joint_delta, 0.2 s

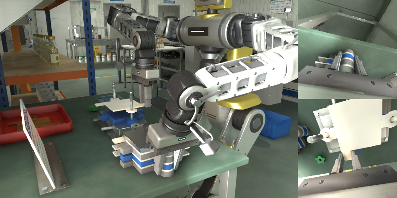R joints 103 4 -108 95 -78 72 89, 377 51 82, 0 0 -100, -3 -100 0, 23. L joints 73 60 -84 75 104 -76 -81, 487 343 18, -1 -33 -94, 100 -4 0, 34. Torso joints 381. Base. Camera 779 773 328, -48 -83 -27, -86 50 -1

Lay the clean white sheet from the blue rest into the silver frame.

R486496488498486488504491 L499501501500501502499490 B500500500
